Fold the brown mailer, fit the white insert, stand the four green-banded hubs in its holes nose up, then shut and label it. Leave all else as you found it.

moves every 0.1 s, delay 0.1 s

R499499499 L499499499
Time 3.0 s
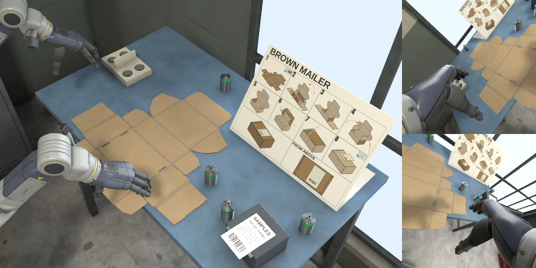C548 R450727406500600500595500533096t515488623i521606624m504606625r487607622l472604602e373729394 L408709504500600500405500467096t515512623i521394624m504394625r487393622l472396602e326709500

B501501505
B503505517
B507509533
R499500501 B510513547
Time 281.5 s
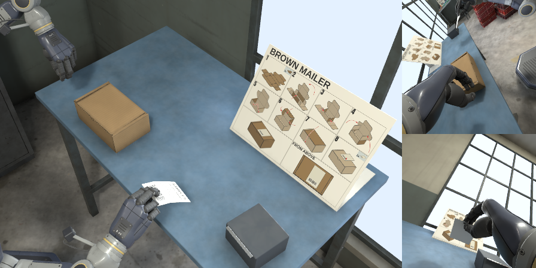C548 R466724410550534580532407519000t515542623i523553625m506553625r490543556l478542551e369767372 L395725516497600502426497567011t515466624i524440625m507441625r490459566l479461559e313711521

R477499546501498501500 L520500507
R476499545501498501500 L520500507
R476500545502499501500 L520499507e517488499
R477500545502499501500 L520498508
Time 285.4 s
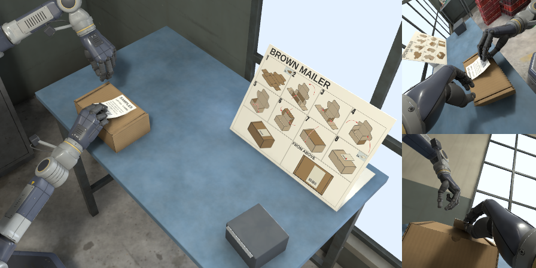C548 R424739487538536585539410521000t514542623i523552625m506553624r490543556l478542551e363766370 L423729516497600502425496566011t515466624i524440625m507441625r490459566l479461559e337702515

R499504498 L502501495
L500500498500500500500
hold
R499500498
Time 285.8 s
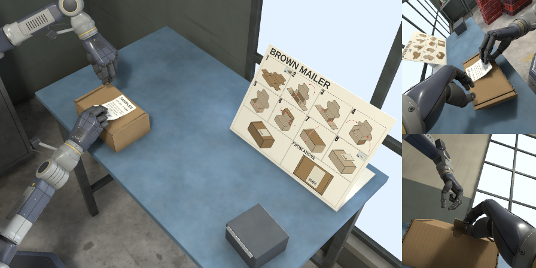C548 R424739487538536585539410521000t514542623i523552625m506553624r490543556l478542551e363766370 L423729516497600502425496566011t515466624i524440625m507441625r490459566l479461559e338702515

hold
hold
L502501494
L506503487
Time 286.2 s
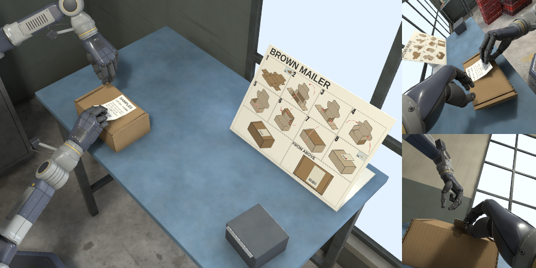C548 R423740487538536585539410521000t514542623i523552625m506553624r490543556l478542551e363766370 L423730515497600502425497566011t515466624i524440625m507441625r490459566l479461559e338703515

L510505479
L512507474
L513508472
L513508472
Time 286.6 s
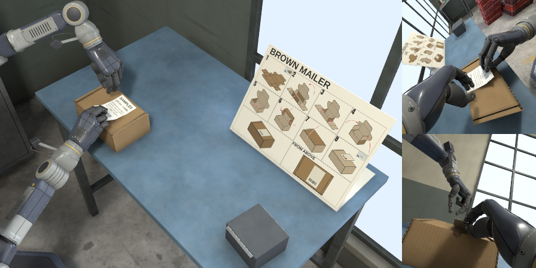C548 R424740487538536585539410521000t514542623i523552625m506553624r490543556l478542551e363766370 L429733505497600502425496566011t515466624i524440625m507441625r490459566l479461559e341706513

L510511475
L507514479
L504514486e501505498
L501512492e499505499
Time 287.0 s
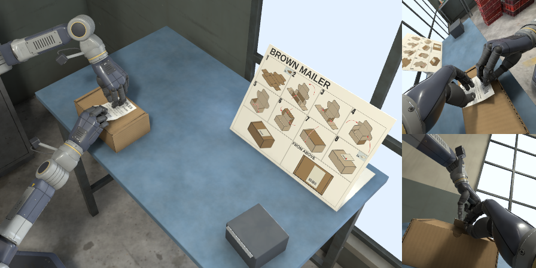C548 R424740487538536585539410521000t514542623i523552625m506553624r490543556l478542551e363766370 L432739496497600502425496566011t515466624i524440625m507441625r490459566l479461559e343709511

L499508497
L499505499
hold
hold
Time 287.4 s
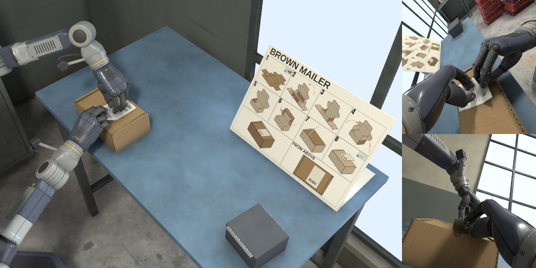C548 R424740487538536585539410521000t514542623i523552625m506552624r490543556l478542551e363766370 L432741495497600502425496566011t515466624i524440625m507441625r490459566l479461559e343710510

hold
R499498498
hold
hold
